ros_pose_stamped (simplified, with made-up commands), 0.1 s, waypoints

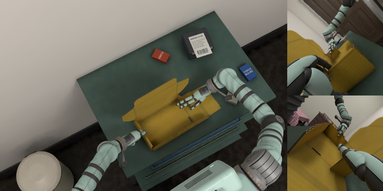R 460 -295 791, 7 34 -94, 19 92 34, 26, tips 46 87 62, 22 123 79, 4 129 86. L 457 -2 826, 5 -36 -93, -10 93 -37, 32, tips 12 -12 104, 13 -75 106, 6 -37 66. Base. Camera 37 166 2469, 33 -16 -93, -56 -82 -5
right_pose: {position: {x: 0.4601, y: -0.2950, z: 0.7914}, orientation: {x: 0.100, y: 0.979, z: 0.174, w: 0.018}}
right_gripper: {position: 0.0260}
right_thumb: {thumb_x: 0.0463, thumb_y: 0.0871, thumb_z: 0.0621}
right_index: {index_x: 0.0223, index_y: 0.1228, index_z: 0.0788}
right_middle: {middle_x: 0.0036, middle_y: 0.1285, middle_z: 0.0858}
left_pose: {position: {x: 0.4572, y: -0.0021, z: 0.8257}, orientation: {x: -0.053, y: 0.981, z: -0.186, w: 0.016}}
left_gripper: {position: 0.0318}
left_thumb: {thumb_x: 0.0124, thumb_y: -0.0116, thumb_z: 0.1042}
left_index: {index_x: 0.0132, index_y: -0.0751, index_z: 0.1056}
left_middle: {middle_x: 0.0056, middle_y: -0.0369, middle_z: 0.0656}
base: {forward: 0.0000, left: 0.0000, turn_left: 0.000}

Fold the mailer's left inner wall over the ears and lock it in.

right_pose: {position: {x: 0.4622, y: -0.2955, z: 0.7899}, orientation: {x: 0.101, y: 0.980, z: 0.170, w: 0.017}}
right_gripper: {position: 0.0270}
right_thumb: {thumb_x: 0.0464, thumb_y: 0.0870, thumb_z: 0.0622}
right_index: {index_x: 0.0223, index_y: 0.1229, index_z: 0.0789}
right_middle: {middle_x: 0.0037, middle_y: 0.1287, middle_z: 0.0853}
left_pose: {position: {x: 0.4578, y: -0.0043, z: 0.8385}, orientation: {x: -0.055, y: 0.983, z: -0.174, w: 0.011}}
left_gripper: {position: 0.0283}
left_thumb: {thumb_x: 0.0124, thumb_y: -0.0111, thumb_z: 0.1045}
left_index: {index_x: 0.0126, index_y: -0.0678, index_z: 0.1054}
left_middle: {middle_x: 0.0054, middle_y: -0.0346, middle_z: 0.0638}
base: {forward: -0.0001, left: 0.0001, turn_left: 0.000}
